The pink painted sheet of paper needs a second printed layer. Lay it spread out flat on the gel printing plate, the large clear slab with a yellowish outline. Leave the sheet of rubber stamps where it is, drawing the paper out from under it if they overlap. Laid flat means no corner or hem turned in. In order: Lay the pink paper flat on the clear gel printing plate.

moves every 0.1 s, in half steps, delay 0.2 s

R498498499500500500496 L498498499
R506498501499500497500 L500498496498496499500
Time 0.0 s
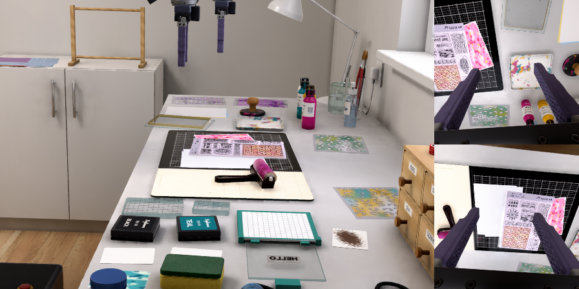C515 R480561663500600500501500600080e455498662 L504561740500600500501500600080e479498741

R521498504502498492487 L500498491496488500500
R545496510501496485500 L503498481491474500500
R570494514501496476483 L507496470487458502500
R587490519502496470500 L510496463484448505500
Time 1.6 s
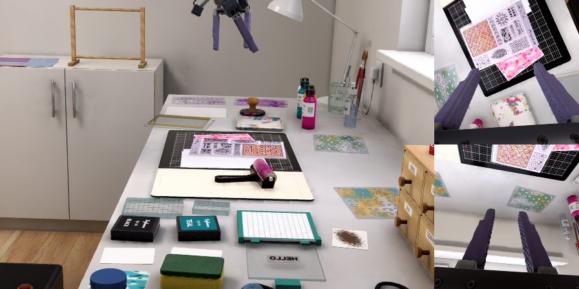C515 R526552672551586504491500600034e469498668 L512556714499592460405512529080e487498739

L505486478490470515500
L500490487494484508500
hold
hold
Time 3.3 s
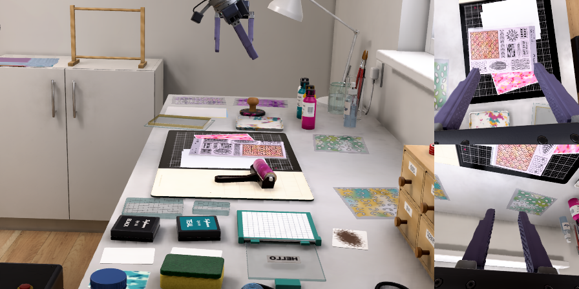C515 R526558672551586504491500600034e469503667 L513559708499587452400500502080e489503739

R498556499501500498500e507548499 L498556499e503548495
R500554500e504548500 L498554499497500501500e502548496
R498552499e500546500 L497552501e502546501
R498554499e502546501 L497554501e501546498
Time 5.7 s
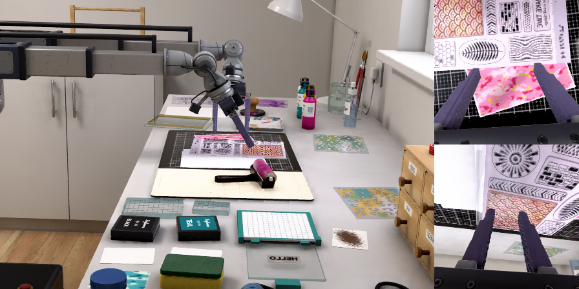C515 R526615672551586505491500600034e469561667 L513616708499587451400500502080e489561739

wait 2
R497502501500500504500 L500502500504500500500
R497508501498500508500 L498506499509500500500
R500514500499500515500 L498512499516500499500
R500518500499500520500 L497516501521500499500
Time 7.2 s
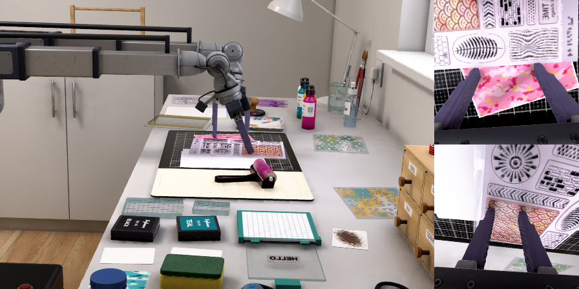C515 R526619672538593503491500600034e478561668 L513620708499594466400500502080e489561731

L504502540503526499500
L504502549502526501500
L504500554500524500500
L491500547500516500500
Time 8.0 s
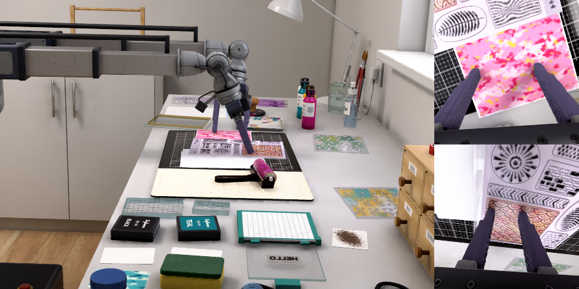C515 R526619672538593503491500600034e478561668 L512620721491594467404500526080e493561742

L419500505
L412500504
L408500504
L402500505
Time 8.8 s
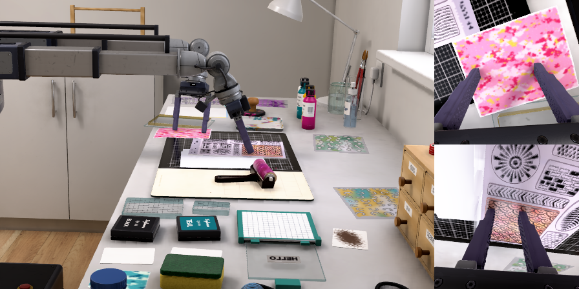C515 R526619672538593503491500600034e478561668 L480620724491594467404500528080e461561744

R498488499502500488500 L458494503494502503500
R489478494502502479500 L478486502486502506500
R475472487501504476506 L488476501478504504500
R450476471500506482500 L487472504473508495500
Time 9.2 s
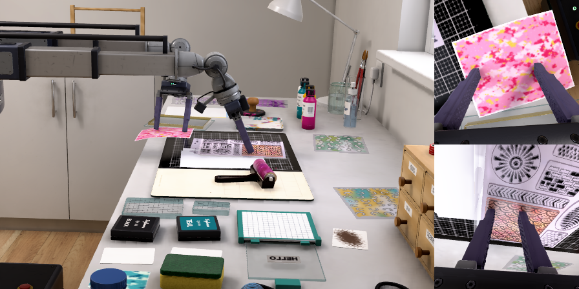C515 R526619672541591504491500600034e475562668 L468620725491593465404501529080e448562746

R425484458501510489511 L479474505473512486500
R409490450501512494500 L474476507477514479500
R401494448499512497512 L471476508480514474500
R400496445499514497500 L470476509480514469500
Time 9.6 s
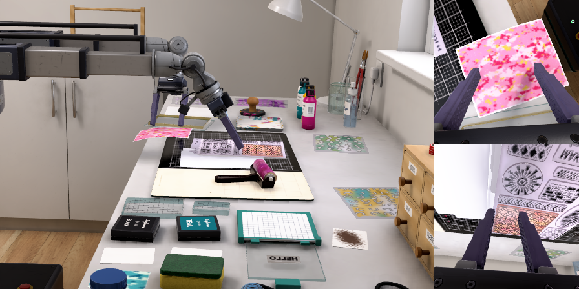C515 R517615667552585502495500600039e459562664 L465616726491587451406509533080e445562754

R400496445501514498505 L469474508481514467500
R399496447501514498500 L470472509481514467500
R399496447498514499505 L470470509483514468500
R400496445498514499500 L471470508484514467500
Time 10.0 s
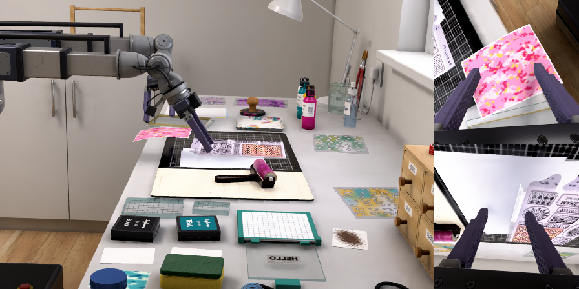C515 R497614656554584498504500600056e438562657 L459611728502580439414533540080e433562761

R400498445500514500506 L470468509486512466492
R400502445501512503500 L469468508489512465500
R400508445503510508506 L470470509490512463485
R398516445503510515500 L469470508492510464500
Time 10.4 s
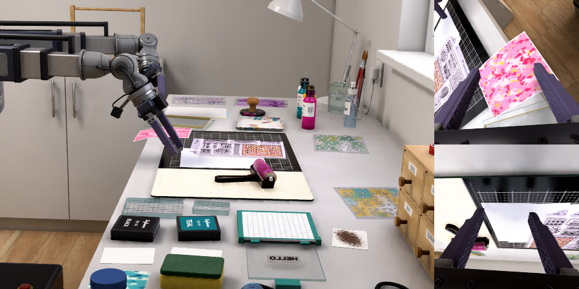C515 R476614645555583492514500599067e417562651 L453606729514570430429556542080e420562767

R400522445504508522505 L469468508492510464483
R403524447505508525500 L469468508494510463500
R411520451504508522500 L470466509495510461494
R430514461502506517500 L470466509494508463500
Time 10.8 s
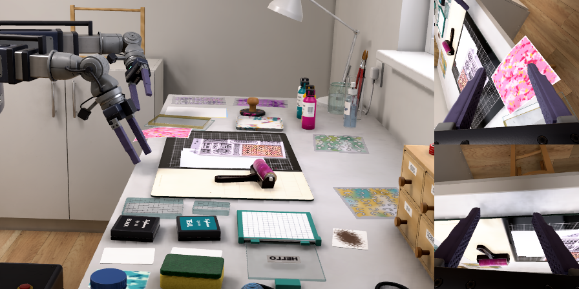C515 R458616635548587491520499598077e402562644 L447600731524562425446572543061e407562771

R454510476502504513500 L473466508495506466500
R477504488 L478474507498504474500
L487482504498504483500
R498500499499500502500 L495490502499502493500
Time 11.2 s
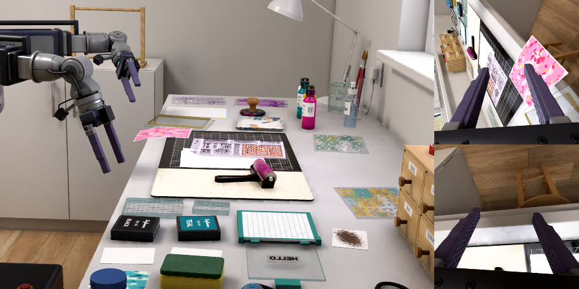C515 R441620626535593492525499597078e395562637 L441593733535550421472586543051e396562773

L498496499499500497497
hold
hold
hold
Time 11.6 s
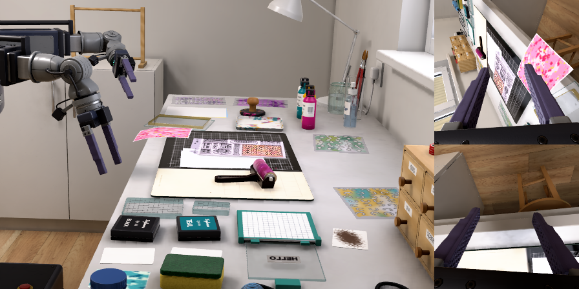C515 R440620625533594492525500597078e395562637 L439591734538547420480588542051e392562774

hold
L500498500
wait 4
L502500501
hold
hold
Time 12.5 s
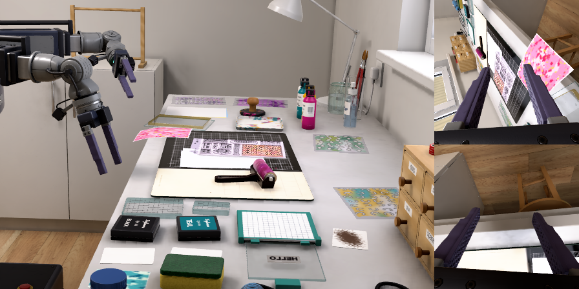C515 R440620625533594492525500597078e395562637 L439591734538547420480588542048e392562774

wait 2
R500506500e500508500 L500506500e500508500
R500518500e500520500 L500518500e500520500
R500534500e502534501 L500534500e500534500
R500548500e504544500 L500548500e501544498
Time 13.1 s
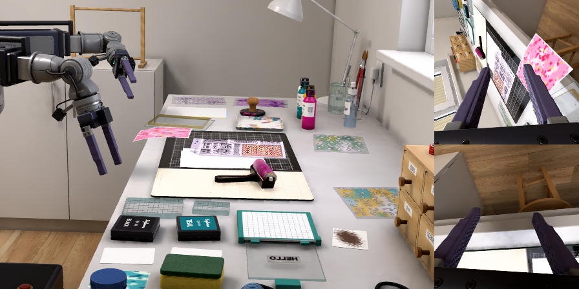C515 R440621625533594492525500597078e395562637 L439592734538547420480588542048e392562774

R500558500e508548497 L500560500e502548496
R501560498e510548498 L501560498e502548496
R501556498e505546498 L500554500e501546498
R500556500e503546499 L500552500e500546500
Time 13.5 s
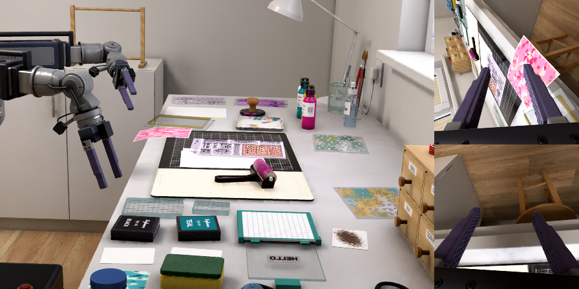C515 R440631625532594492525500597078e396570637 L439602734537548421479588544048e393570774

R499556502e502548501 L500552500e500548500
R500556500e502546501 L500552500e501546498
R500558500e503548499 L500552500e500548500
R500554500e502546501 L500550500e500546500
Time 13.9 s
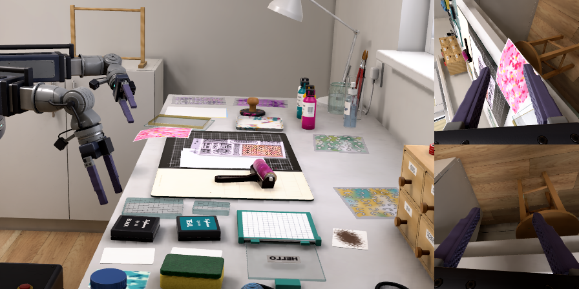C515 R440639625532594492525500597078e396580637 L439611734537549421479587544048e393580773

R500554500e500546500 L500548500e500546500
R500546500e495546502 L500542500e499546502
R500534500e495536502 L500530500e499536502
hold
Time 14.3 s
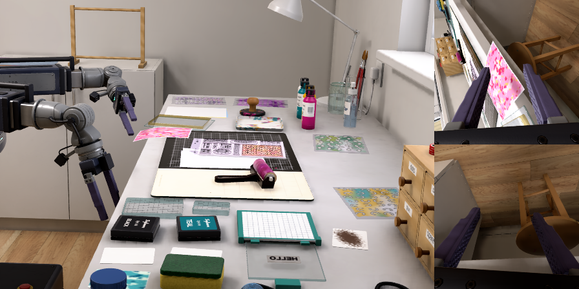C515 R440651625532594492525500597078e396590637 L439622734538548421479588543048e393590774

hold
hold
L508498489
L519500476500500500496
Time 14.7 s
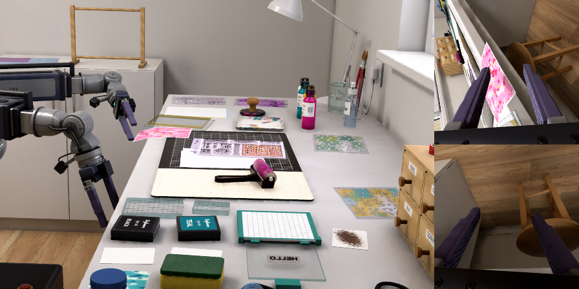C515 R440654625533594492525500597078e395595637 L439624734538547420480588542048e393595774

L533498463
L538498457500500500478
L532492465496500498500
L519488481495500497480
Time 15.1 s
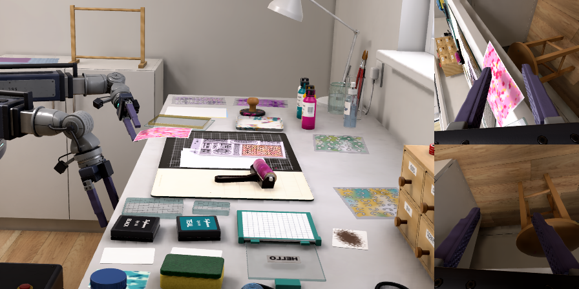C515 R440654625533594492525500597078e395595637 L444624728538547420480588542040e396595771

L506486492495500497500
L502490496496500498500
L500492500
L499496502498500499500
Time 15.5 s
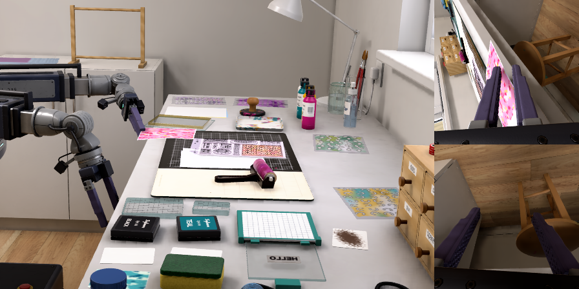C515 R440654625533594492525500597078e395595637 L447623724538544419481590540016e400595768

hold
L500498500500500500484
hold
hold
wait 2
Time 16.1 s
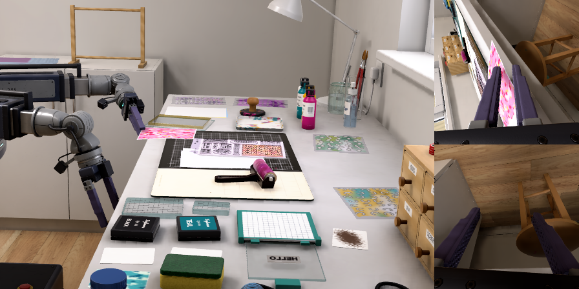C515 R440654625533594492525500597078e395595637 L447622725538543418481590539016e399595768

hold
hold
hold
hold
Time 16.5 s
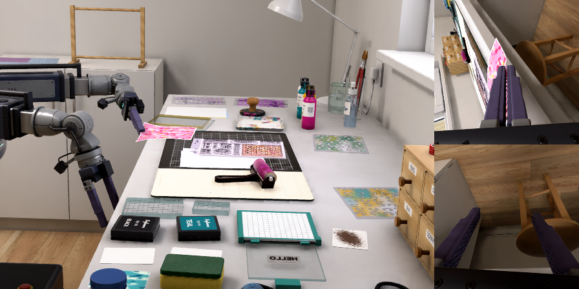C515 R440654625533594492525500597078e395595637 L447622725538543418481590539001e399595768

L502490501496500498500
L503478504491500495500
L505458507482502491500
L508442511474502489500
L510428514469502486500
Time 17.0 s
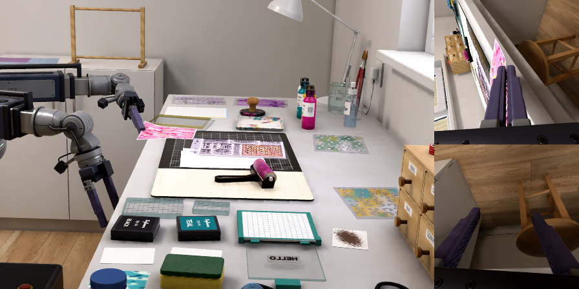C515 R440654625533594492525500597078e395595637 L448620725539540417483591537001e399595769

L512422515467502485500
L516420522467504485500
L520420526467504485500
L525420534467504485500
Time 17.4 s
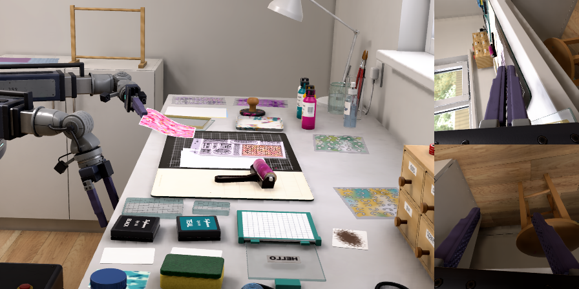C515 R440654625533594492525500597078e395595637 L449608727540520411491598518001e401595774

L530424538469506486500
L538440549476506490500
L545458557483508493500
L551476567490510497500
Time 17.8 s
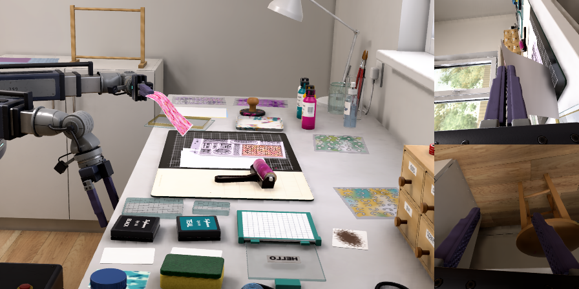C515 R440654625533594492525500597078e395595637 L454593734538496408502600497001e407595782

L556488574496510498500
L557494577498510499500
L553496571498510499500
L540496553500508500500
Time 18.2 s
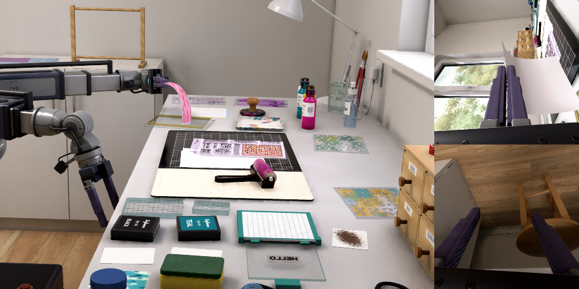C515 R440654625533594492525500597078e395595637 L464588747532488406504599489001e422595795

L527496534
L512496515500502500500
hold
hold
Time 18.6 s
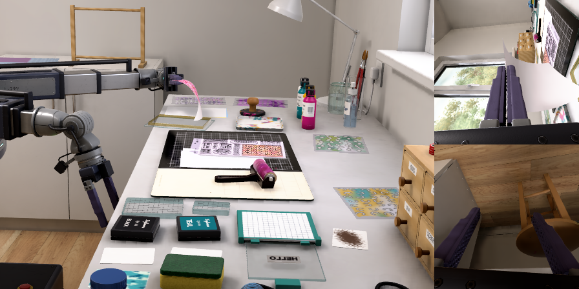C515 R440654625533594492525500597078e395595637 L473587759527487405504599488001e434595806

hold
hold
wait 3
L491508500504500502500
L483522502510500503500
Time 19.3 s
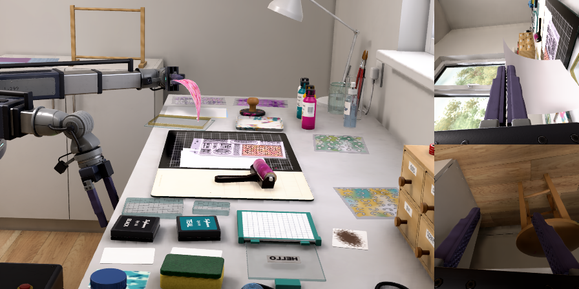C515 R440654625533594492525500597078e395595637 L474587760527487404504599488001e435595807

L468542506520500506500
L457558509526500507500
L454566510529500509500
L458568507531500509500
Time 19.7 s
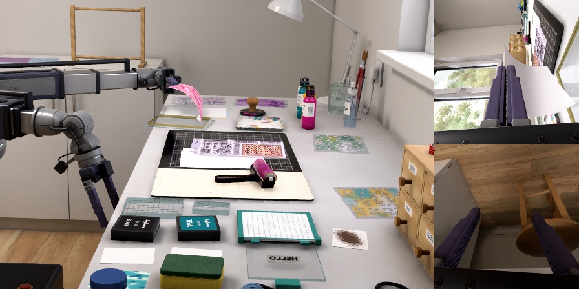C515 R440654625533594492525500597078e395595637 L469593760527497404501600497001e432595808

L465564507529500509500
L470554505526500507500
L479544505521500504500
L485534503516500504500
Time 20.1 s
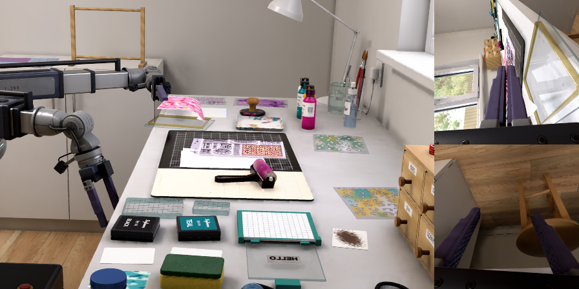C515 R440654625533594492525500597078e395595637 L461606762527518405495598517001e424595808

L490524502512500504500
L493516501508500502500
hold
hold
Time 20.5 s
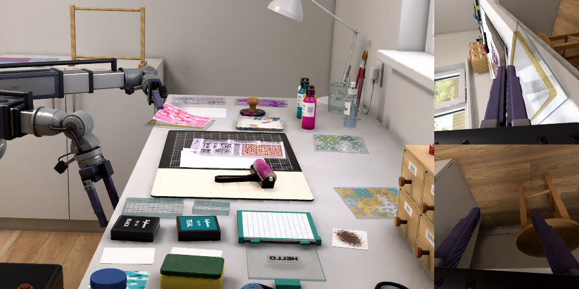C515 R440654625533594492525500597078e395595637 L458613763526528408492596527001e421595807

hold
L497500501
L495500504
L494498508
L491498509
L491498509
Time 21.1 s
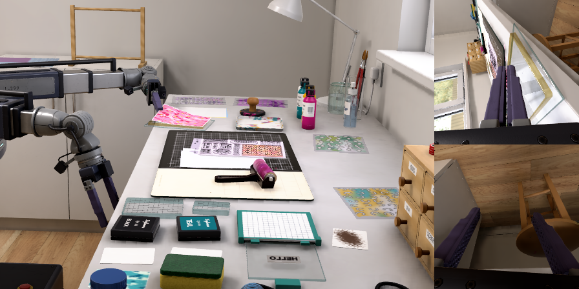C515 R440654625533594492525500597078e395595637 L457613763526529408492596528001e420595807

L495500506
hold
hold
hold
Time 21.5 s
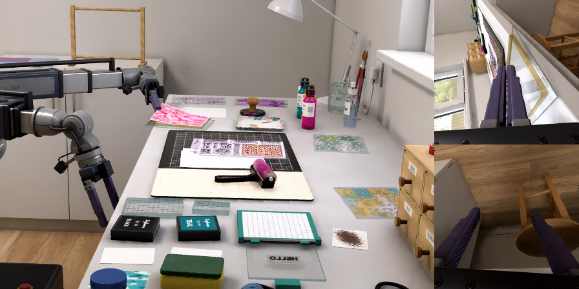C515 R440654625533594492525500597078e395595637 L456613765526529408492596528001e419595808

L498498499500500500512
hold
hold
L500500500
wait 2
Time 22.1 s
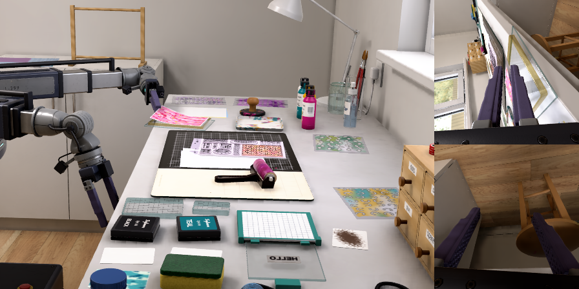C515 R440654625533594492525500597078e395595637 L456613765526529408492596528013e419595808

L497498501
L491498504
L478496511500500500504
L465494515497500501500
L457484522494500499527
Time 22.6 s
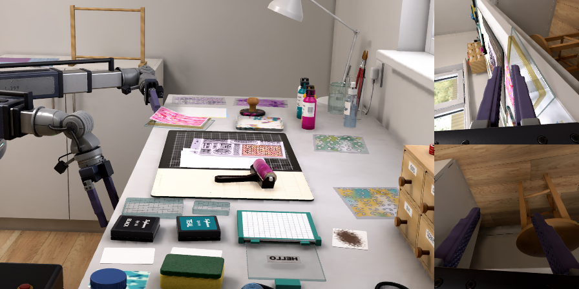C515 R440654625533594492525500597078e395595637 L455613766526529408492596528013e418595809

L457470527488500496500
L460460529482502495540
L474466520486502497540
L488482510492500498538
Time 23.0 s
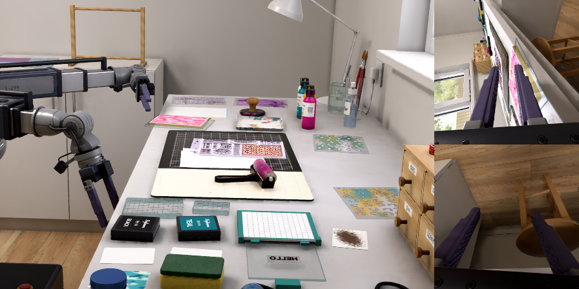C515 R440654625533594492525500597078e395595637 L447611770527525407493597524022e411595813

L499494502498500499500
hold
hold
hold
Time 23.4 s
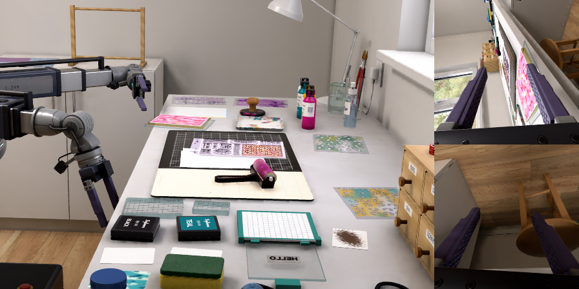C515 R440654625533594492525500597078e395595637 L444606772527518405495598517063e408595816

hold
R500488500e500490500 L498488499e498490499
R500472500e500474500 L498472499e498474499
R500454500e497460501 L500454500e500460500
R501444498e495454502 L501444498e500454500
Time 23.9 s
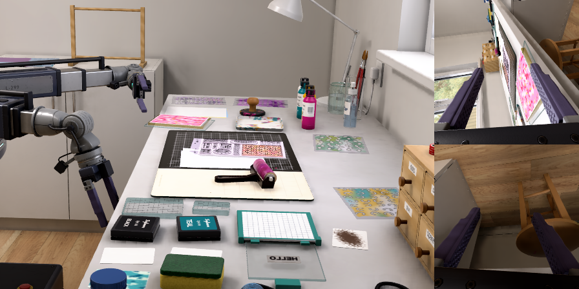C515 R440653625533594492525500597078e395594637 L444606772526518405495598517069e408594816

R501438498e493452501 L501438498e500452500
R498440499e493452501 L500440500e500452500
R500446500e499454502 L500448500e500454500
R500460500e507458499 L500464500e498458499
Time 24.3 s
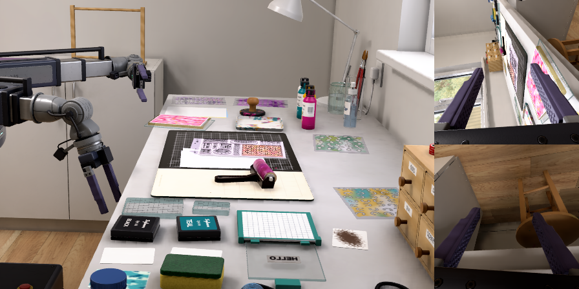C515 R440644625534594491525500597078e395585637 L444596772526517405495599516069e408585816

hold
hold
hold
hold
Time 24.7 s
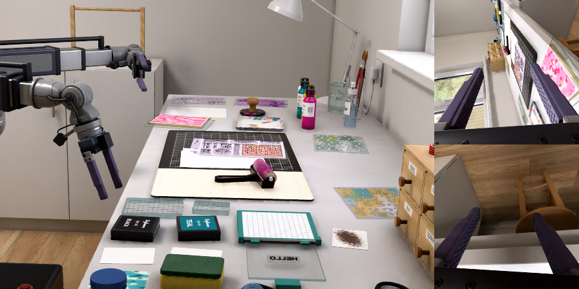C515 R440636625533594492525500597078e395577637 L444589772526518405495598517069e408577816

hold
hold
hold
hold
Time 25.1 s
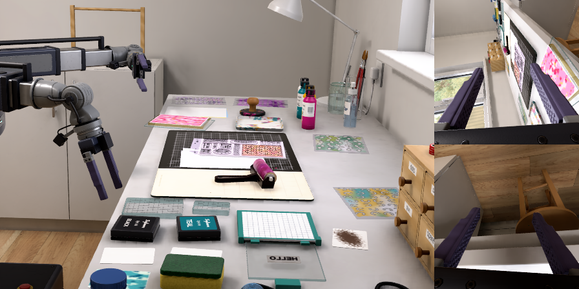C515 R440636625533594492525500597078e395577637 L444589772526518405495598517069e408577816

hold
hold
hold
hold
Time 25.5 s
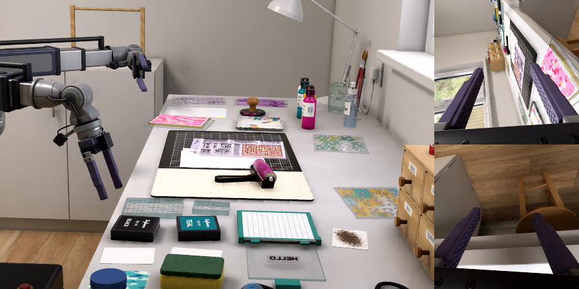C515 R440636625533594492525500597078e395577637 L444589772526518405495598517069e408577816

done
